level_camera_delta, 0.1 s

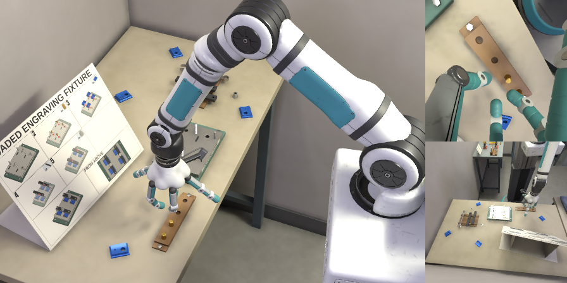R -98 1282 1098, 0 100 0, -37 0 -93, 32, tips 0 -24 146, 113 -36 129, 14 19 146, -14 19 146, -113 -37 129. Base. Camera 1364, 1 70 72, 100 -1 0

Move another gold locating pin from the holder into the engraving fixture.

R502512475499500500501t500500500i500500500m500500500r501499500l500500501
